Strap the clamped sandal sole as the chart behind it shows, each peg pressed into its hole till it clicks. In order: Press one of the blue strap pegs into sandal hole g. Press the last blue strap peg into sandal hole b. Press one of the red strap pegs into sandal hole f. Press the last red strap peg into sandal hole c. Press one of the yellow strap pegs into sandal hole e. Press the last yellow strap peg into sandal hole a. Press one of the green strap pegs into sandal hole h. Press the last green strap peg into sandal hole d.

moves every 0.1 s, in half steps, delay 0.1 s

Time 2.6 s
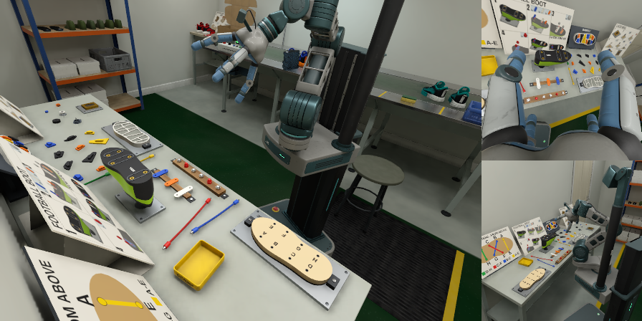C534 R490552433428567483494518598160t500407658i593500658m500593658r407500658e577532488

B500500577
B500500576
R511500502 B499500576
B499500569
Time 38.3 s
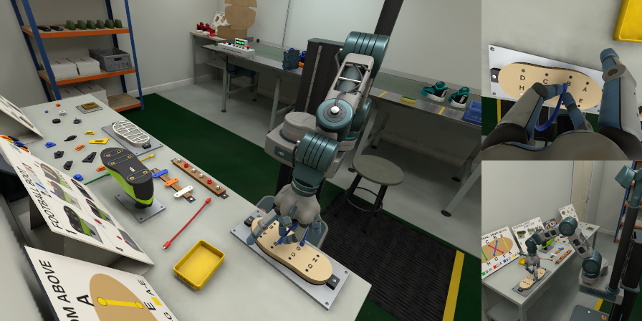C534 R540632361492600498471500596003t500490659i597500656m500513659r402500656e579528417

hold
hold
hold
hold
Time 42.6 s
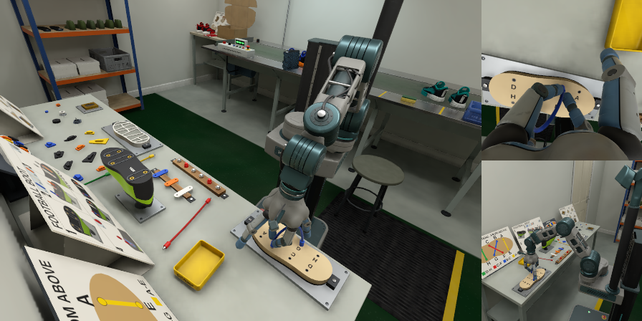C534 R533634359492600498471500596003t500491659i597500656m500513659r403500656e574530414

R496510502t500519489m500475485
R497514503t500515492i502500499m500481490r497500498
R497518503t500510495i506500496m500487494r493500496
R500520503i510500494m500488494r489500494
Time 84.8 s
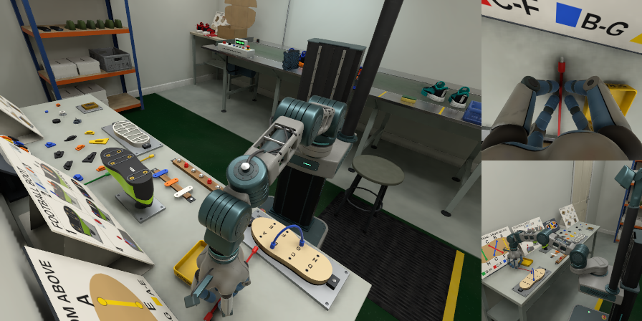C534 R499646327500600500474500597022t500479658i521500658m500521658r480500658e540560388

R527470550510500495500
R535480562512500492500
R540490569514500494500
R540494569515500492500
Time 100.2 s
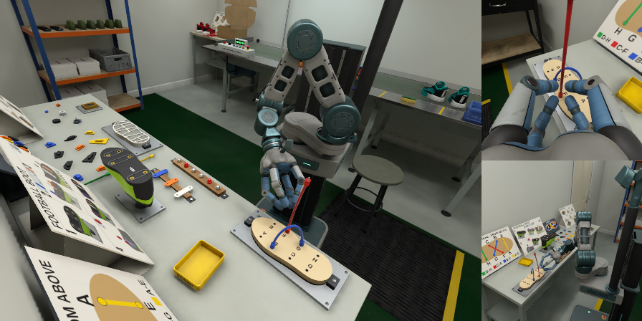C534 R542620382523555420417554514024t500479657i521500657m500522657r478500658e549527451

R498414523521490525500
R497412521521490525500
R495412520522492526500e596486496
R499414516522490526500
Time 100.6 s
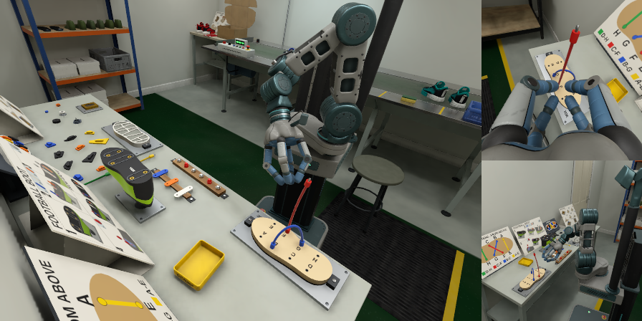C534 R540602387516572432408536517024t500479657i521500657m500522657r478500658e578515447

R506414511522490523500
R507418504523488522500
R513420495523488522500
R518434484523488522500
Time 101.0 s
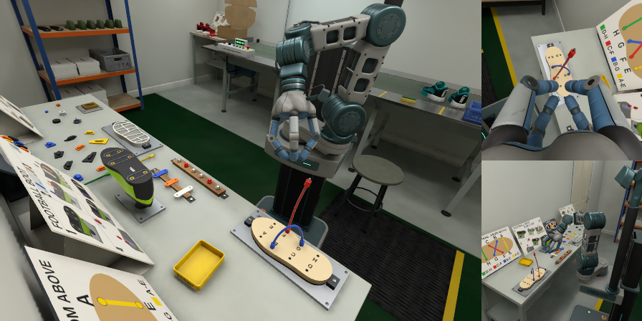C534 R541585388507585448402516514024t500479657i521500657m500522657r478500658e597514448

R520458472521488519500
R518480465516490515500
R516496468512494511500
R512502478507496507500
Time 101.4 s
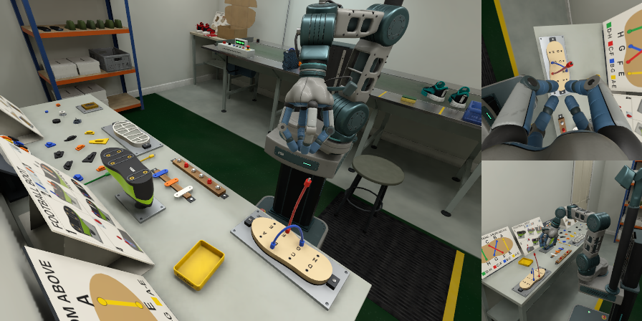C534 R544577382499592461400502508024t500479657i521500657m500522657r478500658e601515452

R507504493
R501502501499500501500
hold
hold
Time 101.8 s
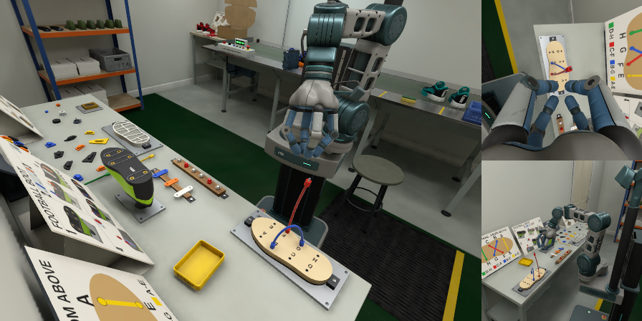C534 R545577380497593463400500507024t500479657i521500657m500522657r478500658e601514453

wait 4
Rt500496501i506500502m500503501r495500502
Rt500479506i523500506m500521506r477500506
Rt500457506i568500501m500546506r432500501
Rt500442500i590500484m500562500r411500484
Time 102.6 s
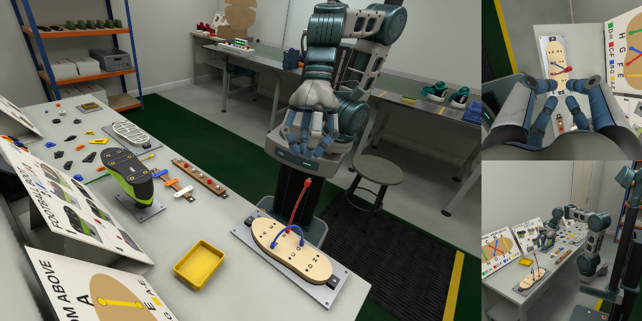C534 R545577380497593463400500507035t500472660i528500660m500527659r472500660e601514453

Rt500452495m500553494r428500479
Rt500470493i543500478r457500478
Rt500487496i518500487r481500486
Ri510500492r490500492
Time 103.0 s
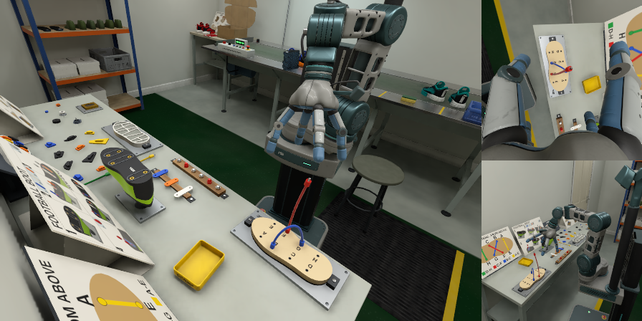C534 R545577380497593463400500507151t500415660i610500649m500585660r390500649e601514453

hold
R501506499t500512500m500488500
R501514490
R505524480t500511500m500488500
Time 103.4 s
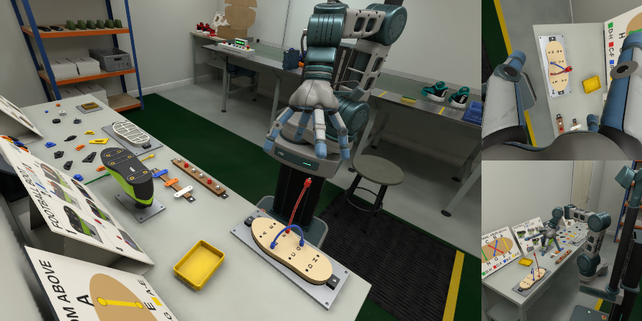C534 R545578380497593463400500507160t500410658i624500638m500591658r376500638e601514453

R506530473t500511500m500489500
R506532470t500512500m500489500
R505534472t500511500m500489500
R503532479t500511500m500489500
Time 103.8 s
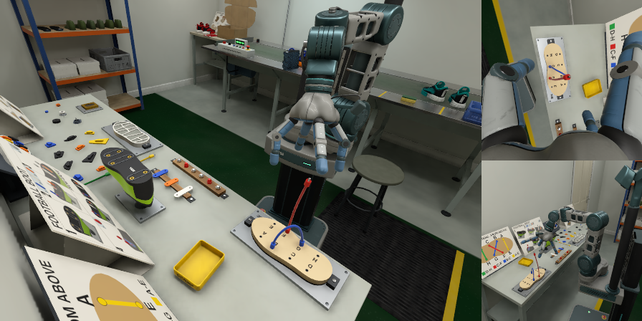C534 R546583374498593463400500507129t500427658i624500638m500575658r376500638e598514452

R502526486t500511500m500489500
R504522490t500511500m500489500
R502520491t500511500m500489500
R504522493t500512500m500489500
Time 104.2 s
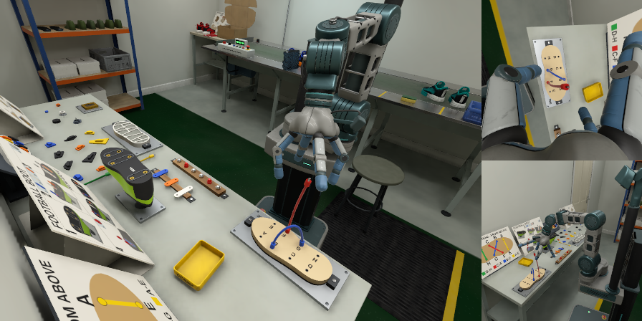C534 R546589370498593463400500507106t500439658i624500638m500564658r376500638e595514449

R501522493t500512500m500488500
R501516496t500512500m500488500
Rt500513500m500488500
R502502504t500513500m500487500
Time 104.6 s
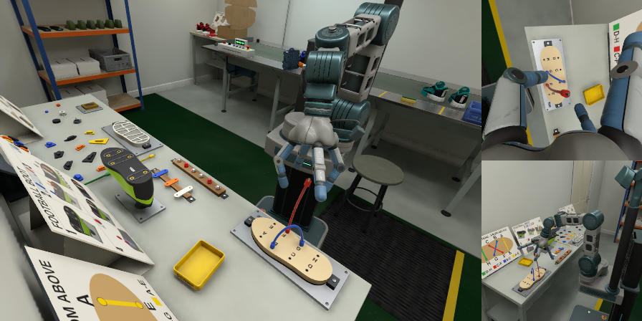C534 R546593367497593463400500507074t500455658i624500638m500549658r376500638e593514448

Rt500513500m500487500
Rt500513500m500487500
Rt500513500m500487500
Rt500506500m500487500
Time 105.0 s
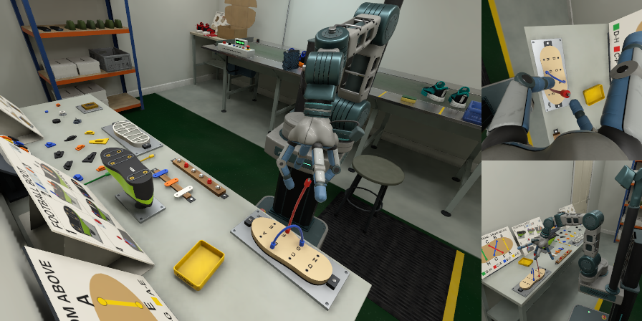C534 R546593367497593463400500507047t500469658i624500638m500535658r376500638e593514448

Rt500502499m500497499
Rt500507497i499500501m500492496r501500501
Rt500502500i500500499m500496500r501500500
Rt500505498i499500501m500491497r501500501
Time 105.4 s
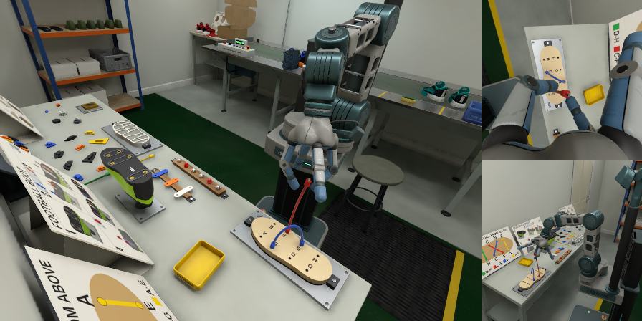C534 R546593367497593463400500507027t500478657i624500638m500524658r376500638e593514448

Rt500507496i495500504m500485494r505500504
Rt500499501i501500500m500500501r499500499
Rt500500501i499500500m500499500r501500500
Rt500504499i494500504m500496498r505500504
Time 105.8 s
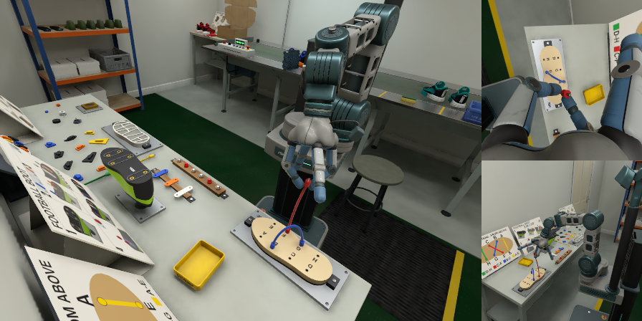C534 R546593367497593463400500507007t500486654i622500640m500513653r379500640e593514448

Rt500512494m500485491r507500505
Rt500501502i503500497m500501503r497500498
Rt500495503i506500496m500507504
Rt500499501i502500499m500500501r498500499
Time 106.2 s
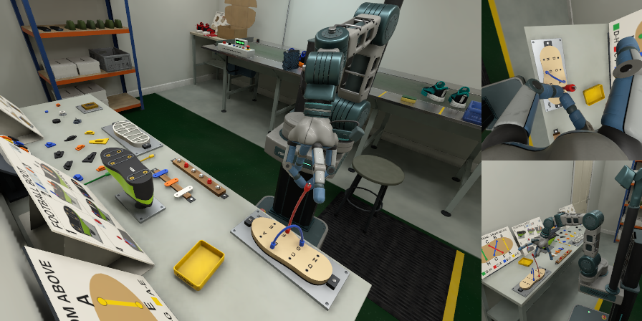C534 R546594367497593463400500507000t500491654i618500643m500508652r382500643e593514448

Rt500502502i503500498m500501503r498500498
Rt500502501
Rt500502502m500500503
Rt500505500m500497501
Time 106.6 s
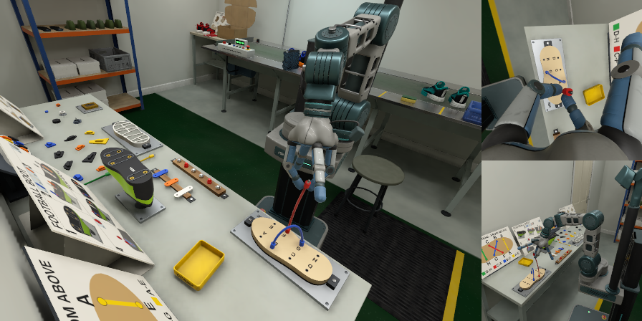C534 R546593367497593463400500507004t500489657i623500639m500512657r377500639e593514448

Rt500505500m500495500
Rt500506500m500494500
Rt500507499m500493499
Rt500505498m500495498
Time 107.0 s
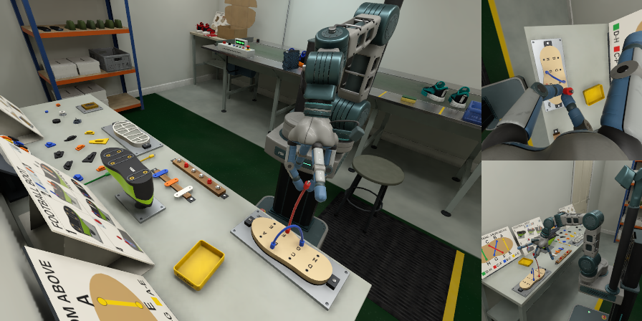C534 R546593367497593463400500507001t500491659i624500638m500511659r376500638e594514448

Rt500511494i498500502m500485492r502500502
Rt500517490i495500505m500477486r506500505
Rt500520488i493500506m500472482r507500506
Rt500515491i493500506m500479488r507500505
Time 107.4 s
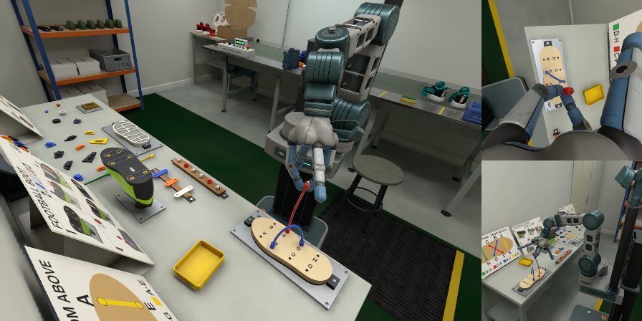C534 R546593367497593463400500507000t500492659i623500639m500510659r377500639e594514448

Rt500511494i493500505m500485492r507500505
Ri493500505r507500505
Ri493500505r507500505
Ri493500505r507500505
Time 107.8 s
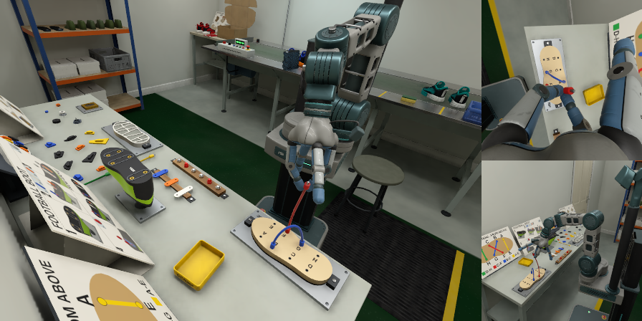C534 R546593367497593463400500507000t500493659i614500647m500509659r387500646e594514448

Ri493500505r507500504
Ri494500504r507500504
R503502500i497500502r508500504
Ri500500499r507500504
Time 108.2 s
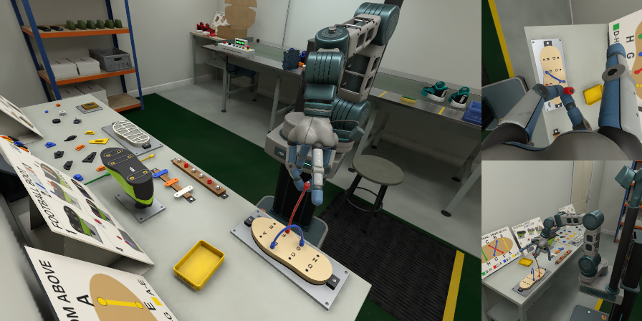C534 R546593367497593463400500507000t500493659i607500652m500509659r394500651e594514448

R503500503i501500499r506500503
Ri499500500
Ri495500502
hold
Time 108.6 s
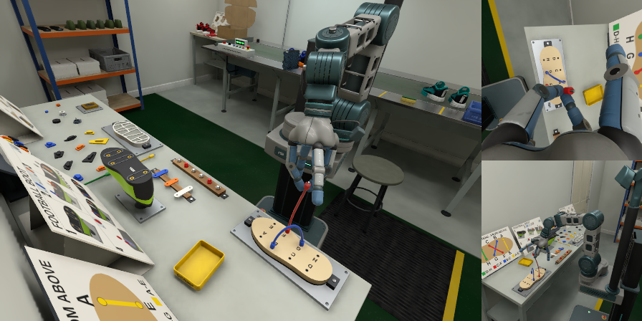C534 R546593367497593463400500507000t500493659i605500652m500509659r402500655e594514448

Ri495500503
Ri496500502
hold
hold
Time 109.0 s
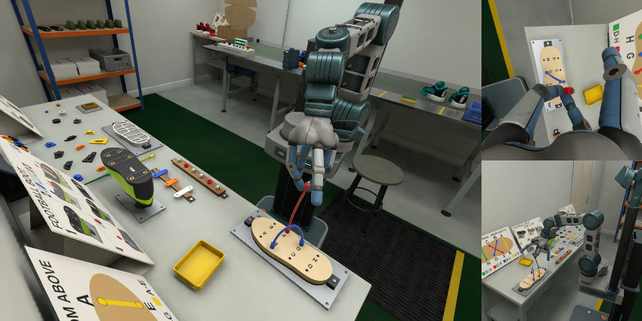C534 R546593367497593463400500507000t500493659i599500655m500509659r402500656e594514448

hold
Rm500485492
Rt500507496i504500498m500489494r496500498
Rt500495498i514500492m500501497r485500492
Rt500485499i519500488m500512498r481500489
Rt500483499i518500488m500515499r481500487
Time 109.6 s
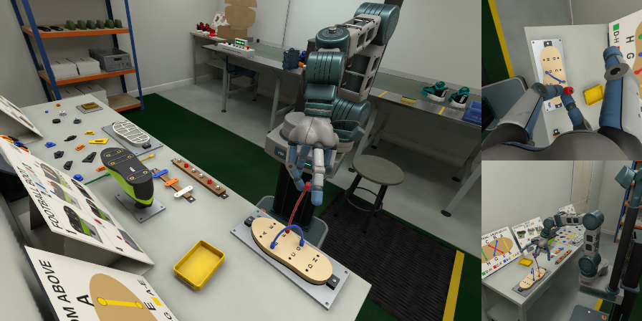C534 R546593367497593463400500507001t500490658i605500652m500510658r394500652e594514448

Ri513500491r487500490
Ri508500494r491500492
Rt500499500i506500495
hold
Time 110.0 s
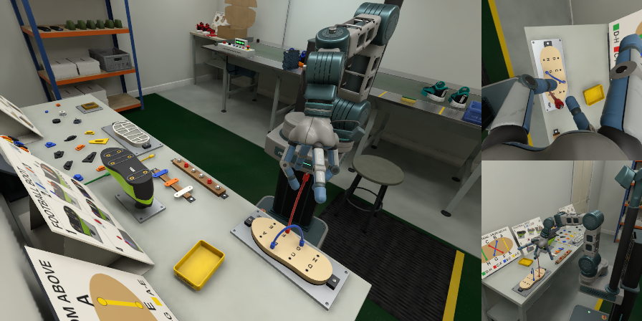C534 R546593367497593463400500507030t500475657i621500640m500524658r378500640e594514448

hold
hold
R502492507t500495500m500505500
R502480513
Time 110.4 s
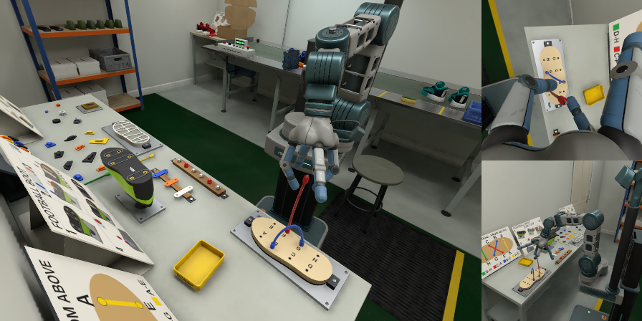C534 R546593367497593463400500507030t500476657i624500638m500525658r376500638e594514448

R502470515
R503464517
R502462518
R502462518
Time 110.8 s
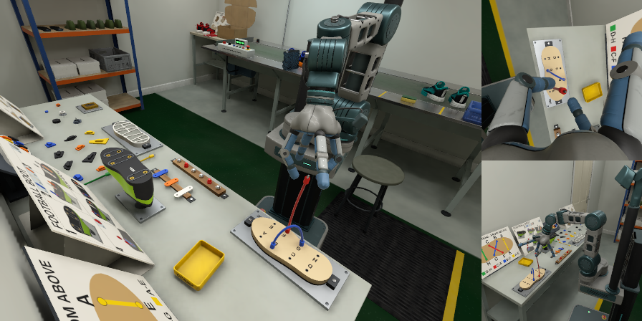C534 R546587370497593463400500507040t500471657i624500638m500530658r376500638e596514450

R502468515
R502476513
R502488510
hold
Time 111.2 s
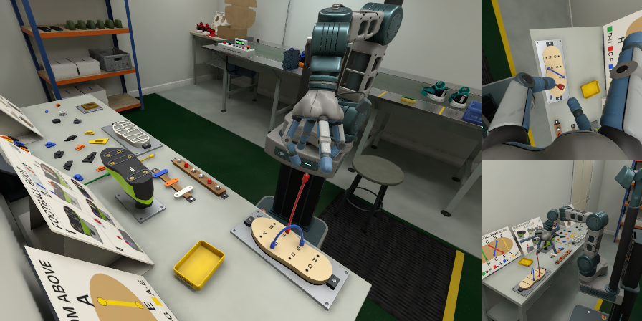C534 R546580373497593463400500507040t500471658i624500638m500530658r376500638e598514452

R502500504
hold
hold
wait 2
R501514501t500505500m500494500
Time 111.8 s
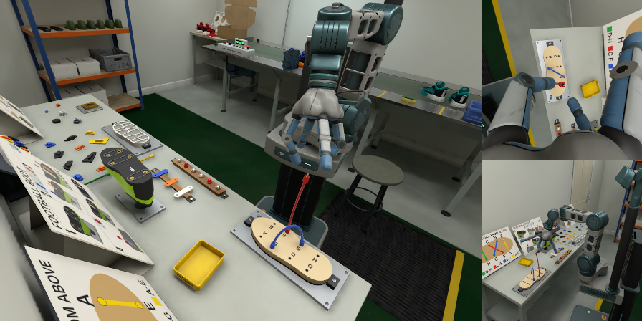C534 R546580373497593463400500507040t500471658i624500638m500530658r376500638e598514452

R500526500
R499532499499500501500t500505500m500494500
R499532499t500501499m500498499
R500530500t500505498i499500501m500492497r501500501
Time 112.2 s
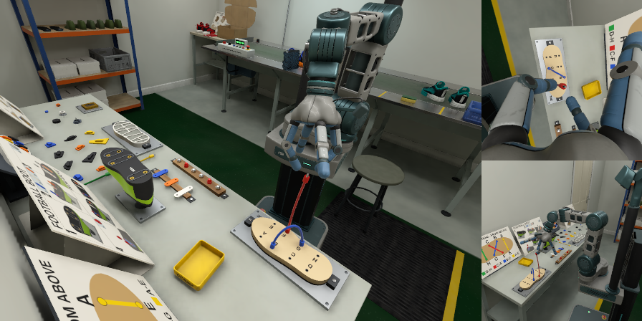C534 R546584372497593463400500507030t500475658i624500638m500524658r376500638e597514452

R501526499t500503500i500500499m500498500r499500500
R501522496t500504499i499500501m500492497r501500501
R501522496t500508496i495500504m500486493r505500504
R501520496t500499501i501500499m500502501r499500500
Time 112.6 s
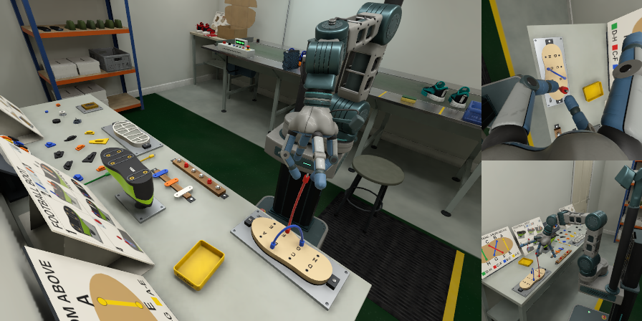C534 R546590371497593463400500507021t500479657i623500639m500520656r376500638e596514451

R501518496
R501512499r497500498
hold
hold
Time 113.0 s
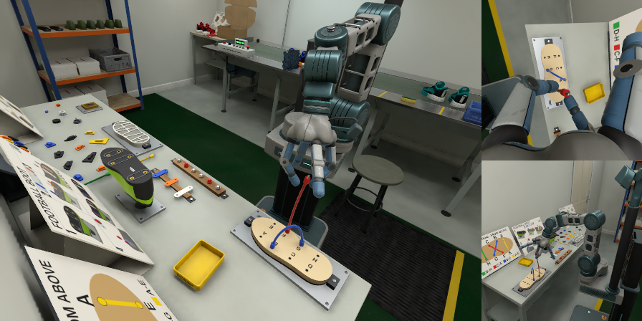C534 R545593370497593463400499507022t500479657i624500638m500520657r376500638e595514449

Rt500505500m500496500
hold
Rt500505500m500495500
Rt500505500m500495500
